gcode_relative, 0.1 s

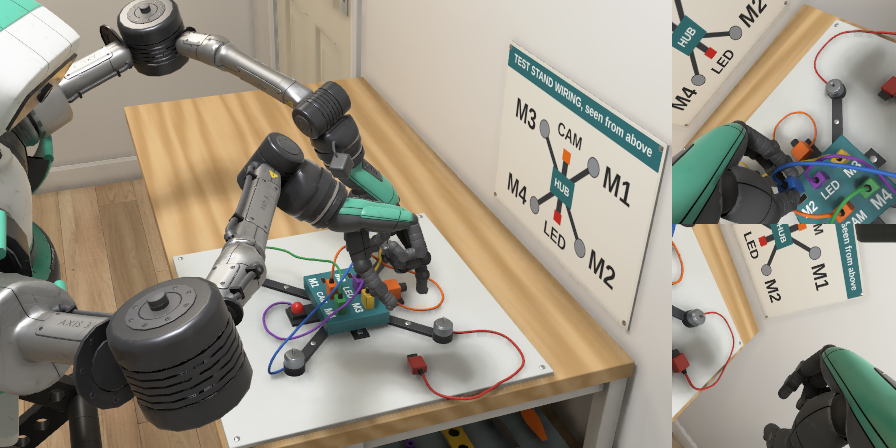R 545 -205 176, 22 -51 -83, 97 22 12, 16, tips 15 25 124, 15 69 126, 7 43 74, -10 40 66, -21 39 60. L 568 24 99, -24 9 -97, -96 15 25, 8, tips 15 -36 124, 23 -58 126, 6 -59 124, -10 -43 56, -22 -42 51. Base. Camera 211 -981 779, 26 82 -52, 95 -31 0

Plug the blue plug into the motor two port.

T1 G91 G1 X9.2 Y-10.5 Z-7.6 A2.5 B1.6 C-2.9 S16.4
T2 G91 G1 X-2.3 Y4.7 Z-7.6 A-1.0 B-2.8 C2.1 S0.0
